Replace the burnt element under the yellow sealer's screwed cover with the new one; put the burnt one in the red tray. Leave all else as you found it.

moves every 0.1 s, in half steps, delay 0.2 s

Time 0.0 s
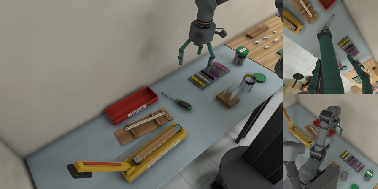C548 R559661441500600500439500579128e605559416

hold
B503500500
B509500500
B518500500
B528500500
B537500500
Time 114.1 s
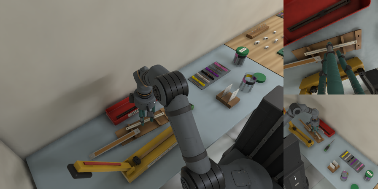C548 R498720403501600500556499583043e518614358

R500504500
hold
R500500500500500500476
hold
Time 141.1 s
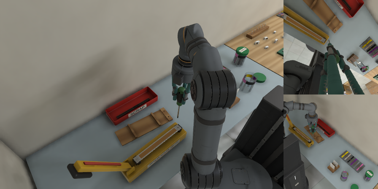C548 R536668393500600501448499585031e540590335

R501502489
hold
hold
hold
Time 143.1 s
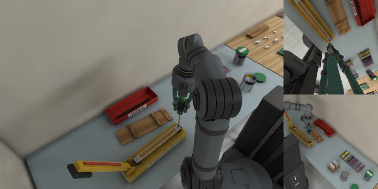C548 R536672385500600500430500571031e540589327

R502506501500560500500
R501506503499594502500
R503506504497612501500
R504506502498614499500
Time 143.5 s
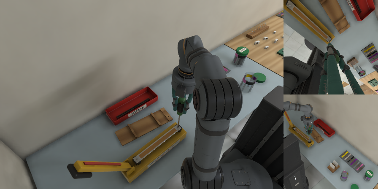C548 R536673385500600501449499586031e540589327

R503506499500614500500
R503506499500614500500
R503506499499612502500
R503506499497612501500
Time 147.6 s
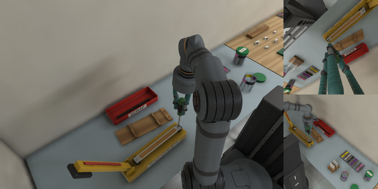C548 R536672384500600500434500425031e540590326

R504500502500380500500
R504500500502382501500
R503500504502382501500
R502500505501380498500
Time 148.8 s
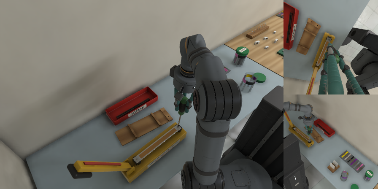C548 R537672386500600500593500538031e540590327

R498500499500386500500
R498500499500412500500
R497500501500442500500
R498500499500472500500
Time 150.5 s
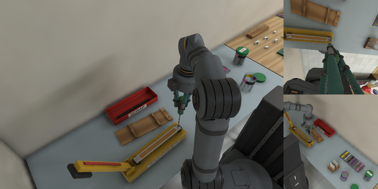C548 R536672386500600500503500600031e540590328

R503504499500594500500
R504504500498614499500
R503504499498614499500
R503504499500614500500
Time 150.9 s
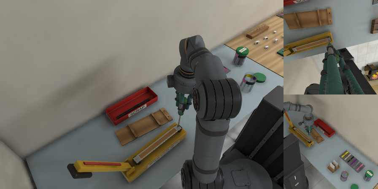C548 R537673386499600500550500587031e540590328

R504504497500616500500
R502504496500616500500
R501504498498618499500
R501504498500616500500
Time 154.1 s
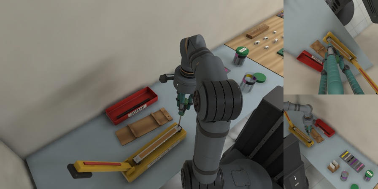C548 R537672385500600500566500425031e540590326

R499500502500380500500
R498500504500380500500
R498498504500382500500
R499498502500382500500
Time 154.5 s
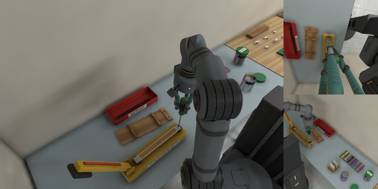C548 R537672385500600500600500505031e540589327

R497500501501380498500
R497500501501380498500
R497500501498388499500
R498500499498412499500
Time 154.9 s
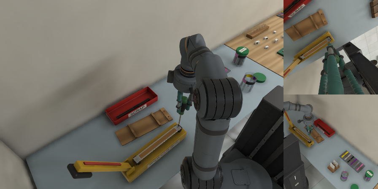C548 R537672386500600501558500581031e540589327

R498500499500442500500
R498500499500472500500
R500500500500492500500
hold
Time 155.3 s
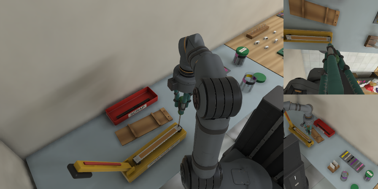C548 R536672386500600500505500600031e540589328

hold
hold
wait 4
R498506499500504500500
R498510499500514500500
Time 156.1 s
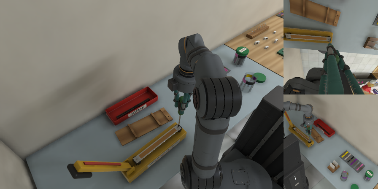C548 R536672386500600500504500600031e540589328

R500508500500552500500
R502504501500592500500
R503504499500612500500
R503504499500614500500
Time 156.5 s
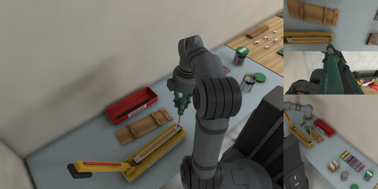C548 R536673386500600500521500598031e540589328

R503504499500616500500
R502504501500616500500
R503504499500616500500
R503504499500616500500
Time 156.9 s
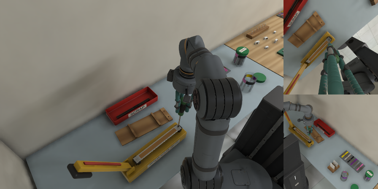C548 R537673386500600500587500549031e540589327

R501504498500614500500
R501504498500616500500
R501504498500616500500
R501504498500616500500
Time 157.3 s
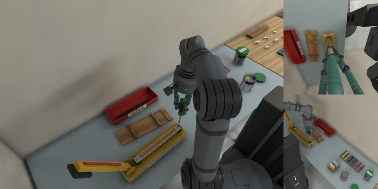C548 R537673385500600500594500466031e540590327

R498504499500616500500
R498504499500616500500
R498504499500616500500
R498504499500618500500
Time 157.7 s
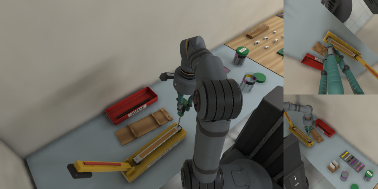C548 R537673385499600500534500406031e540590327

R498504499500616500500
R498504499498616499500
R499504502498616499500
R499504502498616499500
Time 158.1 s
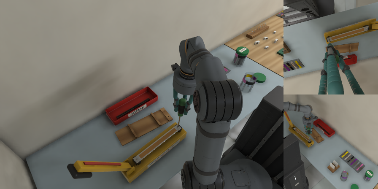C548 R537673384499600500450500413031e540590326

R500504500500614500500
R498504499500606500500
R498498499500552500500
R500492500498488499500
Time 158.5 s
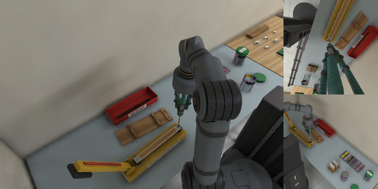C548 R536673385499600500402499481031e540590326

R502490501498432499500
R502494501500398500500
R501498498500384500500
R503500499500382500500
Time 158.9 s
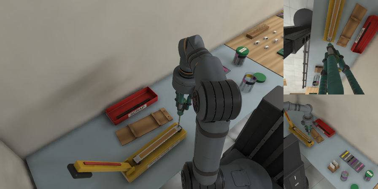C548 R536672385500600500402500482031e540590327

R503500499500380500500
R502500501500380500500
R502500501500382500500
R502500501500382500500
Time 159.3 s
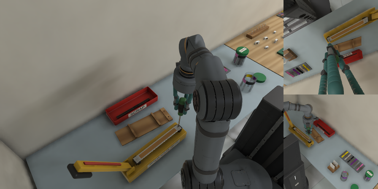C548 R537672385500600500452500412031e540590327

R502500501500380500500
R501500503500380500500
R501500503500380500500
R501500503500382500500
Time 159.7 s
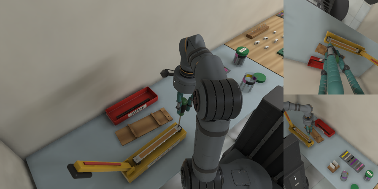C548 R537672385500600500538500407031e540589327

R499500502500384500500
R499500502500382500500e498504504
R499500502500380500500
R497498501500380500500
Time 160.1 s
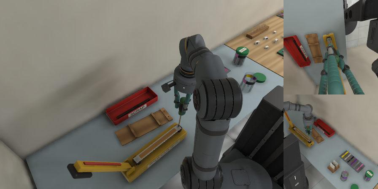C548 R537672385500600500596500471031e540589327

R497500501500382500500
R499500502500380500500
R498500499500382500500
R498498499501388498500
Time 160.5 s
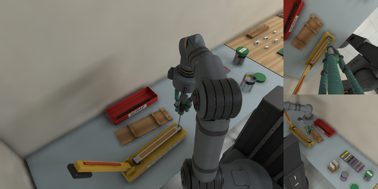C548 R537672386500600500582500557031e540589327

R498500499501412498500
R498500499500442500500
R500500500498472499500
hold
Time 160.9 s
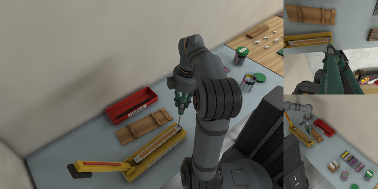C548 R536672386500600501516499599031e540589327

R500500500500500500500
hold
hold
R498506499500502500500
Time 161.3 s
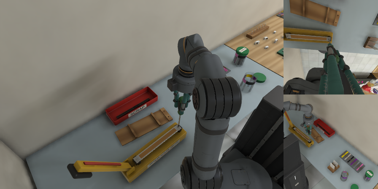C548 R536672386500600500504500600031e540589327

R498512499500514500500
R498510499500532500500
R500500500500498500500
hold
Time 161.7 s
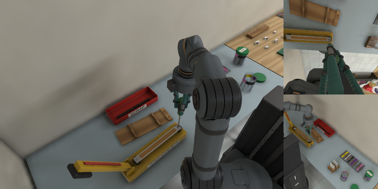C548 R536673385500600500508500600031e540589327

hold
hold
hold
R497502501
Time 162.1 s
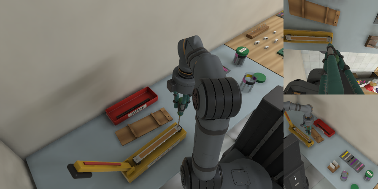C548 R536673386500600500507500600031e540589327

R497502501500508500500
R497502501500548500500
R499502502499590502500
R501502503501612503500
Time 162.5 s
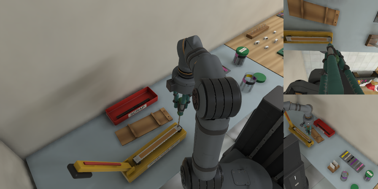C548 R536673386501600500514500599031e540589328

R500502500501616503500
R500502500502616501500
R500502500502616501500
R500502500501616503500
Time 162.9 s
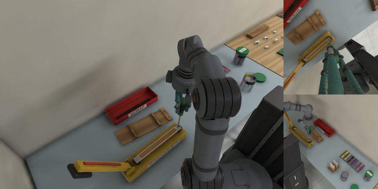C548 R536673386500600500582500557031e540590328

R500502500501616503500
R500502500499616502500
R500504500499616502500
R498504499502616501500
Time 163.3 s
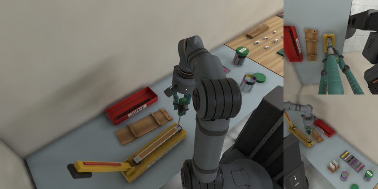C548 R536673386500600500597500475031e540590327

R499504497502614501500
R499504497500616500500
R498504499499614502500
R498504499499614502500
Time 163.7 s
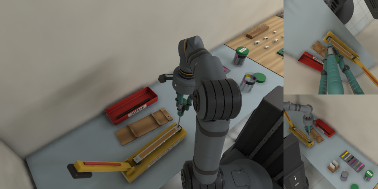C548 R537673385500600500543500410031e540590327

R496504498500616500500
R496504498500616500500
R496504498499616502500
R496504500501614503500
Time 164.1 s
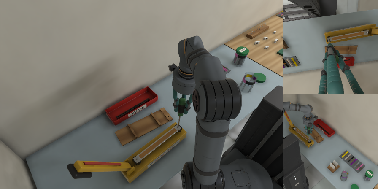C548 R536673385501600500459500409031e540590327

R496504500501616503500
R496504500499616502500
R496502503499604502500
R497496501499550502500
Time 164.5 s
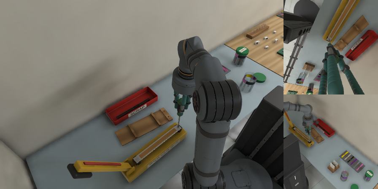C548 R536673385500600500404500472031e540590327

R498490499502488501500
R498490499502434501500
R503496499500398500500
R502500501498384499500
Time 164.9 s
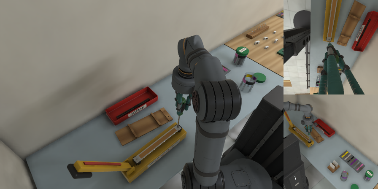C548 R536672385500600501400500492031e540590326

R502500501500382500500
R503500499500380500500
R503498499500382500500
R501498503500382500500
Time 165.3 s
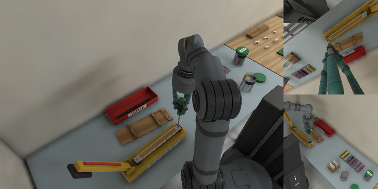C548 R536672385500600500441500419031e540590327

R501500503500382500500
R501500503500380500500
R502500501500380500500
R499500502500380500500
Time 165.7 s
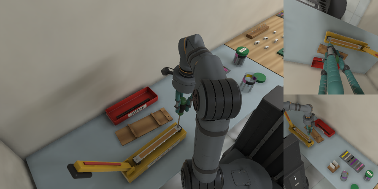C548 R536672385500600500526500404031e540590327

R499500502500382500500
R499500502500382500500
R499500502500382500500
R499500502500380500500
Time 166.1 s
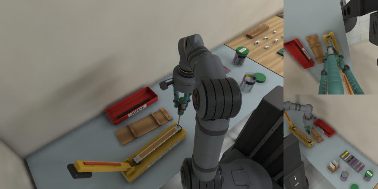C548 R536672386500600500592500460031e540589327

R497500501500380500500
R498500499500382500500
R498500499500382500500
R498498499500382500500
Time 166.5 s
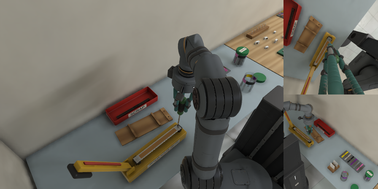C548 R536672386500600500588500547031e540589328

R498498499500386500500
R498500499500412500500
R500500500501442498500
R500500500501472498500
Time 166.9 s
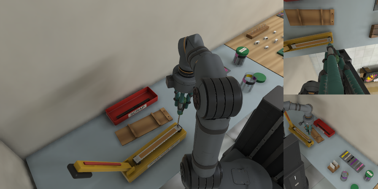C548 R536672386499600500523500597031e540589327

hold
R500500500500498500500
hold
hold
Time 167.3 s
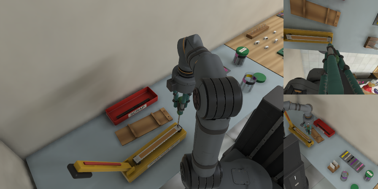C548 R535672386500600500505500600031e540589327

R503506499500504500500
R505512498500516500500
R504510497500554500500
R503504499500592500500
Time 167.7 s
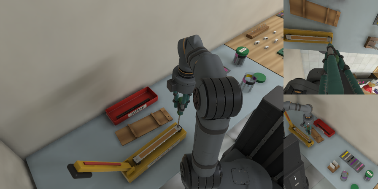C548 R536673386500600500507499600031e540589327

R502504501497610501500
R502504501497616501500
R503504499500616500500
R502504496500616500500
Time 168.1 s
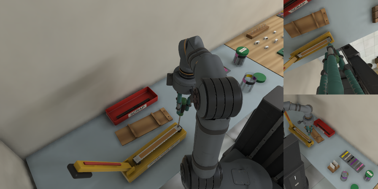C548 R536673386500600500568500574031e540589328

R501504498500616500500
R501504498497616501500
R503504499499614502500
R502504496500616500500
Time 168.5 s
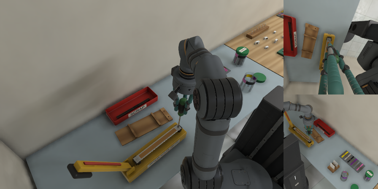C548 R537674385500600500600500496031e540589327

R499504497500616500500
R499504497500616500500
R501504498500616500500
R501504498500616500500
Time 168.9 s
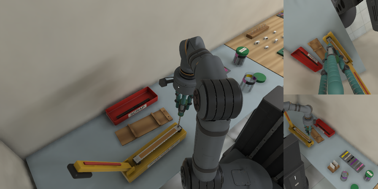C548 R537674385500600500562500421031e540589327

R499504497498616499500
R498504499498616499500
R498504499500616500500
R499504497500616500500
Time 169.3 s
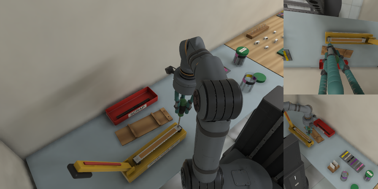C548 R537674385500600500480500402031e540589326

R500504500500616500500
R500504500498616499500
R499504502498616499500
R500504500498606499500
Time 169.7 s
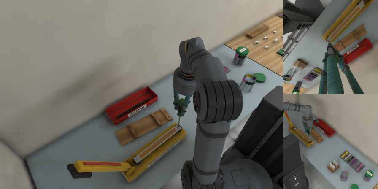C548 R536674384499600501412500452031e540590326

R500498500498552499500
R501492498498488499500
R503490499498434499500
R503496499500398500500
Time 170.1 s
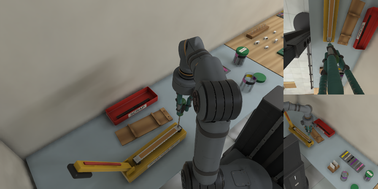C548 R536673385500600500400500503031e540590326

R502500501500384500500
R500500500500380500500
R502498501500380500500
R502500501502382501500
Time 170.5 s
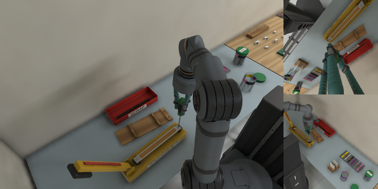C548 R537672385500600500425500434031e540590327

R502500501502382501500
R502498501500382500500
R502500501500382500500
R501500503500382500500
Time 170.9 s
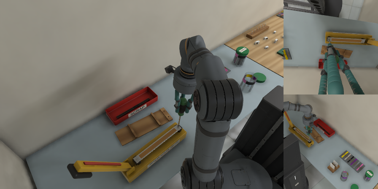C548 R537672385500600500505500400031e540589326

R499500502500380500500
R499500502500382500500
R499500502500382500500
R499498502501380498500
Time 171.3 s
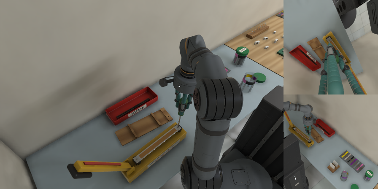C548 R537672385500600500581500441031e540589327

R497500501501380498500
R497500501500382500500
R499500502500382500500
R500500500500382500500
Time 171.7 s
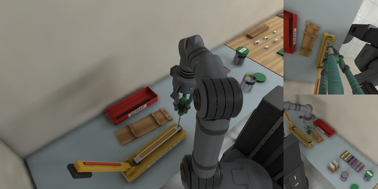C548 R536672385500600500597500526031e540589327

R498500499498382499500
R496500498498386499500
R498500499500410500500
R500498500500442500500
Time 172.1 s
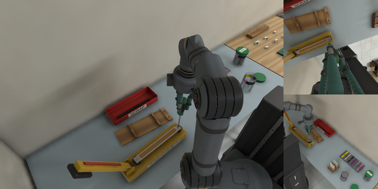C548 R536672385500600500541500591031e540588327

R500498500500472500500
hold
hold
hold
